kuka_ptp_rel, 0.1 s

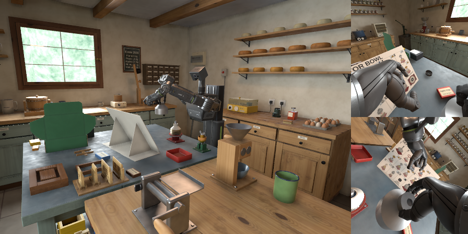R joints 128 10 -99 89 95 -70 62, 499 83 282, 0 0 -100, 94 33 0, 40, tips 13 12 104, 21 63 105, 5 67 105, -8 35 47, -18 35 43. L joints 99 43 -74 75 107 -66 30, 618 141 282, -15 -57 -81, -97 26 0, 25, tips 13 -13 90, 14 -66 91, 5 -37 62, -8 -34 55, -18 -33 50. Torso joints 599. Base. Camera 1191 1489 491, -49 -85 -20, -87 50 2

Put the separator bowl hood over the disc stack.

R: PTP_REL {A1 1.10, A2 -3.57, A3 -0.07, A4 -1.94, A5 1.10, A6 0.07, A7 1.52}
R: GRIP(25.6)
L: PTP_REL {A1 0.05, A2 0.00, A3 0.01, A4 -0.01, A5 0.01, A6 -0.04, A7 0.02}
